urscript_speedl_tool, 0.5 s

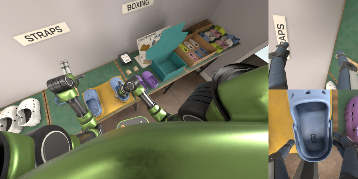R -97 721 274, -12 97 21, 87 0 49, 105, tips 0 -62 145, 12 60 147, -12 60 147. L -435 522 365, -41 32 85, 14 95 -29, 126, tips 0 75 146, 12 -74 147, -12 -74 147. Base. Camera 1620, 0 92 40, 100 0 0

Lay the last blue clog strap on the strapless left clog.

speedl(in_tool([0.039, 0.114, -0.108, -0.04, 0.17, 0.50]), a=5) # right
rq_move(42) # right
set_thumb([0.000, 0.000, 0.000]) # right
set_index([0.000, 0.000, 0.000]) # right
set_middle([0.000, 0.000, 0.000]) # right
speedl(in_tool([-0.143, 0.067, 0.052, -0.16, -0.82, -1.24]), a=5) # left
rq_move(80) # left
set_thumb([0.000, -0.037, 0.003]) # left
set_index([0.000, 0.030, 0.003]) # left
set_middle([0.000, 0.030, 0.003]) # left
set_base([0.000, 0.000, 0.000])
